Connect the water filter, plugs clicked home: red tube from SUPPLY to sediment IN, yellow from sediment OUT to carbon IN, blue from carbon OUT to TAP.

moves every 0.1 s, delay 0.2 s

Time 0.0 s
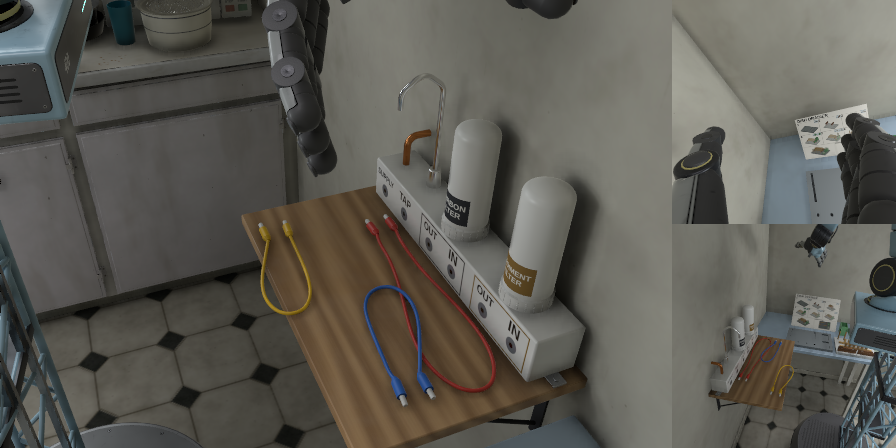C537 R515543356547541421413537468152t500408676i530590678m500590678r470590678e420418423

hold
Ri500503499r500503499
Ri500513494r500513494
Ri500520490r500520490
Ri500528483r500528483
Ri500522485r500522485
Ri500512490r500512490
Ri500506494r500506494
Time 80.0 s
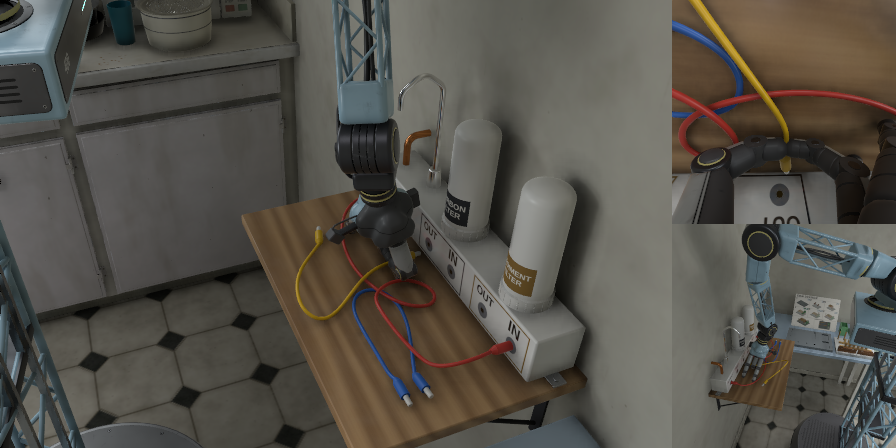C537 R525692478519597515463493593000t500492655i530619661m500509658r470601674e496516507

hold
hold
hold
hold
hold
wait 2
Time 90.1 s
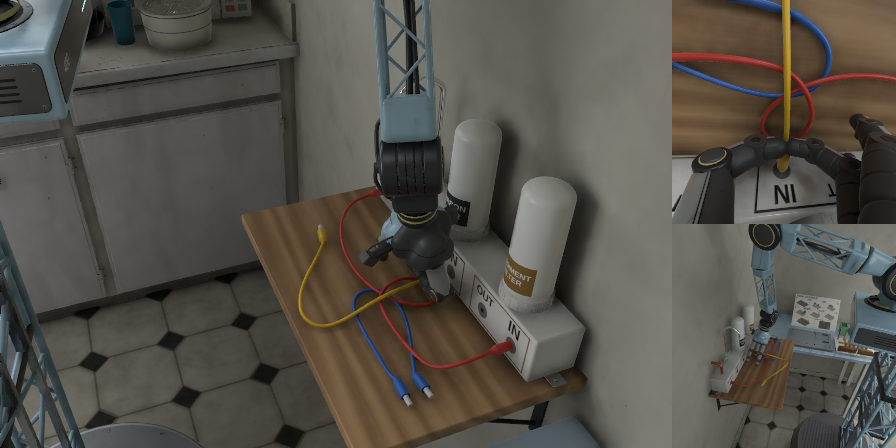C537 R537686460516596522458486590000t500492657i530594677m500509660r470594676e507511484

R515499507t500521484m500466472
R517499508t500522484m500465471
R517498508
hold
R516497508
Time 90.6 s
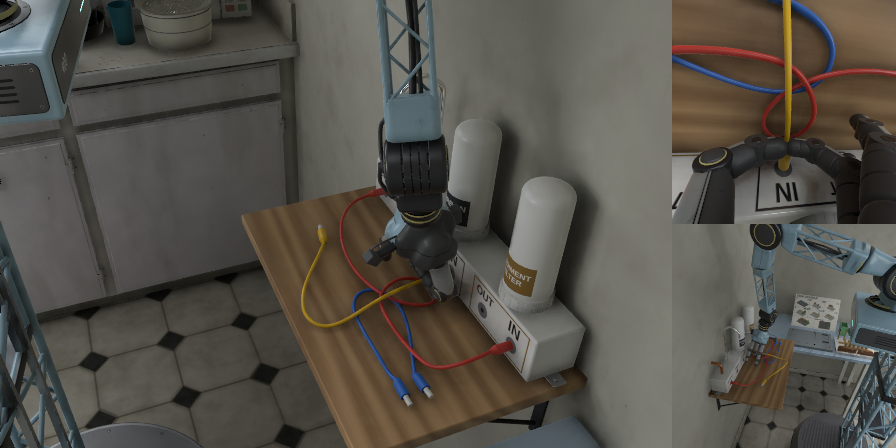C537 R538686460516596521459487590000t500493656i530594677m500510659r470594676e507511483

R515497508
R512498507t500521485m500465472
R508498505t500519486i500501499m500467475r500501500e499499502
R505499504t500517488i500502499m500470478r500503499
R502500503t500515490i500504498m500473481r500504498
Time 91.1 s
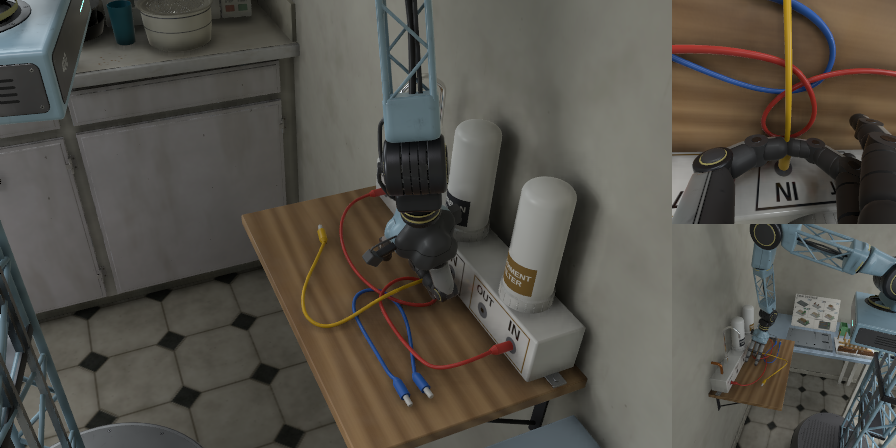C537 R538686460516596521458487590000t500493656i530594677m500510659r470594676e507511483

R502500502t500514491i500505498m500475483r500505498
R502500502i500506497m500474482r500505497
Rt500515490r500504498
Rm500473481
Rt500516489m500473480
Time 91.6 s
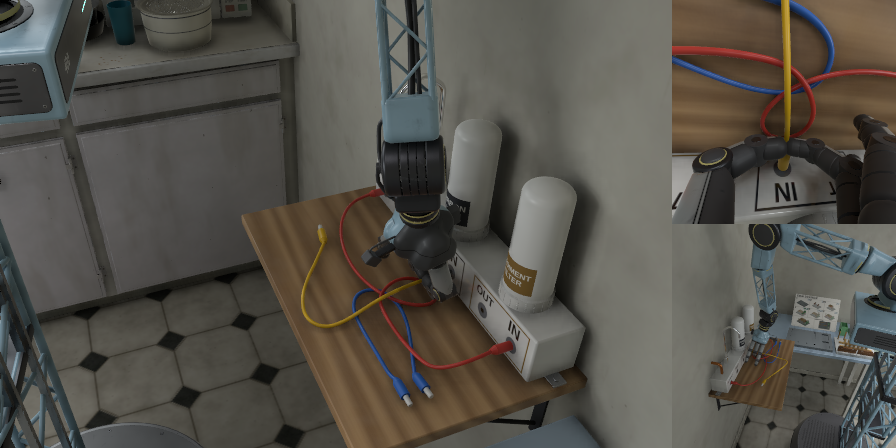C537 R538686460516596522458486590000t500492656i530599674m500510659r470600674e507511484

Rm500472480
Rt500517488m500471479
R504500502i500499500r500499500
R506500503m500470478r500499501
R509500504t500518487i500499501m500470477r500499501
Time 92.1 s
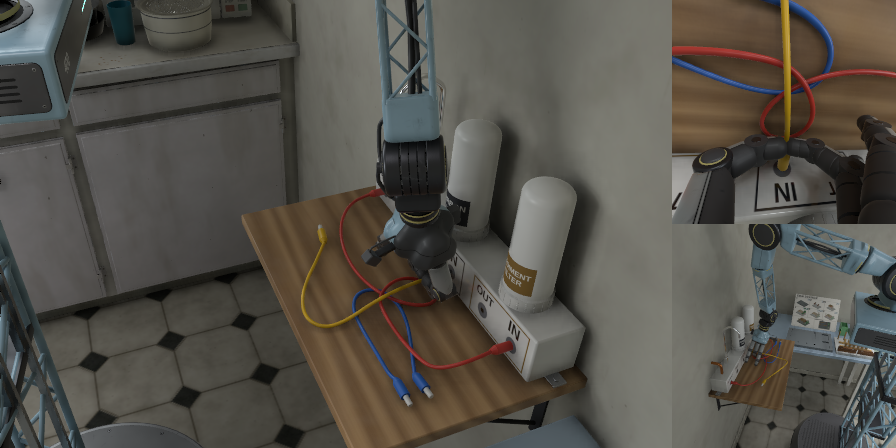C537 R538686460516596522458486590000t500492656i530602673m500510659r470602673e507511484

R512500506i500499501m500469477r500499501
R514499507m500469476r500498501
R517499508t500519487i500498501m500468476
R518499508t500519486m500468475r500498501
R517498508i500498501m500467474
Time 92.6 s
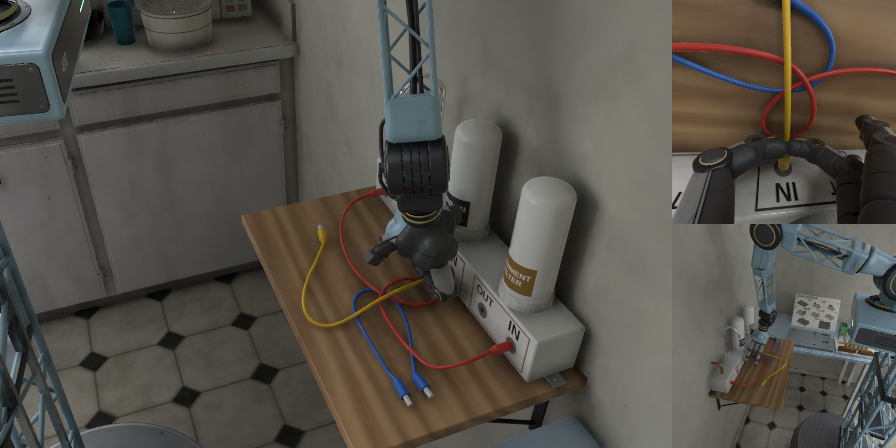C537 R538686460516596521458487590000t500492656i530600674m500510659r470600674e507511483

R517497508t500520486i500498501r500498501
R517496509
hold
R517496509t500518487m500469477
R517497509t500516489i500501500m500472480
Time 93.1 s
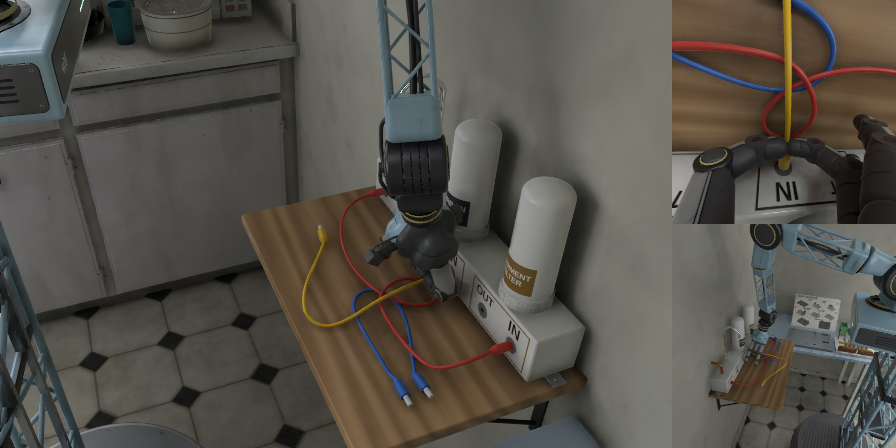C537 R538686460516596521458487590000t500493656i530598675m500510659r470598675e507511483

R517498509t500514491i500502499m500474483r500502499
R518500509t500512492i500504498m500477485r500504498
R518501509t500510494i500505497m500481488r500506497e500502501
R517502509t500509495i500506496m500482490r500507496
R517502509i500506497m500481489r500506496
R514501507
R513498506t500510494i500503499m500480488
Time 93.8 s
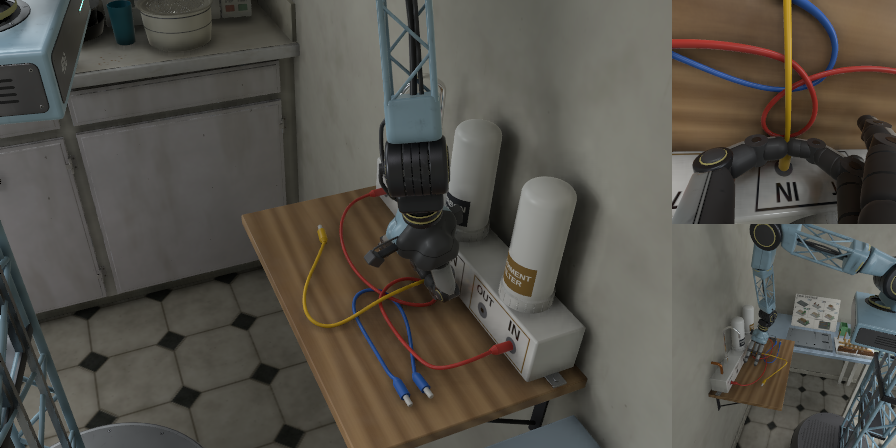C537 R539686461516596522458487590000t500492656i530603672m500511659r470603672e507512483

R511498505m500479487
R506497503
R502497502t500511493i500501499m500478486
R498497500
R497498499t500513492i500500499m500477485r500499501
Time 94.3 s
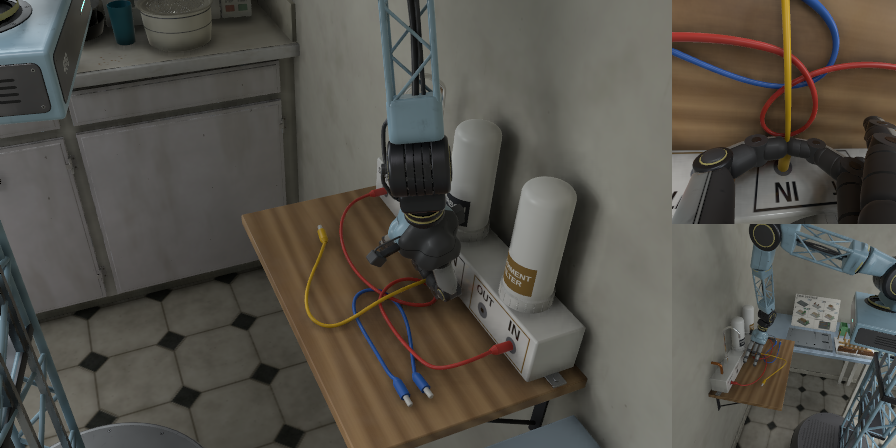C537 R540687461516596522458487590000t500492657i530608670m500511660r470607669e507512483

R497499499t500513491i500498501m500476484
R497499499t500514490i500497502m500475483r500498501
Rr500498501
Rt500515490i500498501m500474482
Rt500515489i500498501m500474481r500499501
